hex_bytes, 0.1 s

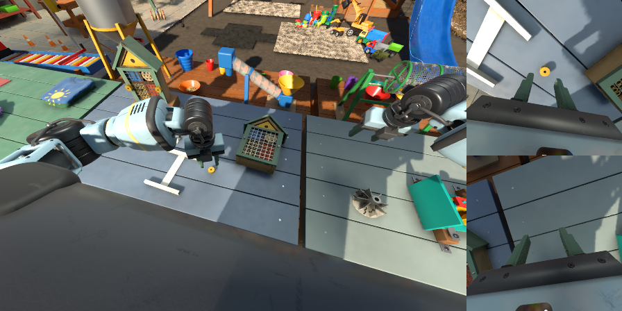R 437 394 347, 12 94 33, 95 -1 -32, 59. L -85 468 284, 0 100 0, 98 0 19, 42. Base. Head 15 56. Camera 532, 0 83 56, 100 0 0

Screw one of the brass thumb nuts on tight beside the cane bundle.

80080080080080080076780980A89D8008008009E5800800800800800
